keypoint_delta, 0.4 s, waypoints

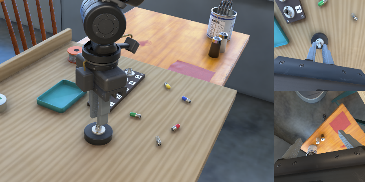R 426 239 1059, 0 100 0, -86 0 -50, 110. L -40 431 576, 0 100 0, 59 0 -81, 19. Camera 486, 5 54 84, 100 -9 0

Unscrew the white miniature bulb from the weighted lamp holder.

R500500500 L500500500495501506504501493
